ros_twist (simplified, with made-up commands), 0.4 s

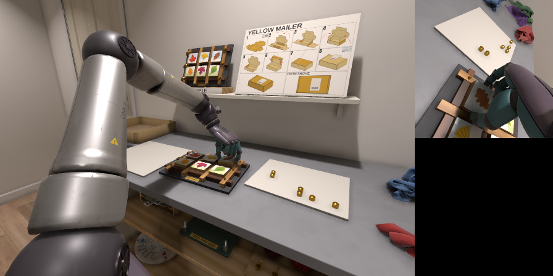R 578 151 870, 1 -1 -100, 21 -98 1, 34, tips 15 12 124, 15 78 125, 7 45 63, -10 42 56, -22 41 51. Base. Camera 46 -220 1153, 71 64 -30, 67 -75 -1

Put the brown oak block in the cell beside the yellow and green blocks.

twist: {linear: {x: 0.001, y: -0.001, z: 0.024}, angular: {x: 0.00, y: 0.00, z: 0.00}}
gripper: {position: 0.019}
thumb: {thumb_x: 0.000, thumb_y: 0.000, thumb_z: 0.000}
index: {index_x: 0.000, index_y: 0.000, index_z: 0.000}
middle: {middle_x: 0.000, middle_y: 0.000, middle_z: 0.000}
ring: {ring_x: 0.000, ring_y: 0.000, ring_z: 0.000}
little: {little_x: 0.000, little_y: 0.000, little_z: 0.000}
cmd_vel: {linear: {x: 0.000, y: 0.000}, angular: {z: 0.000}}
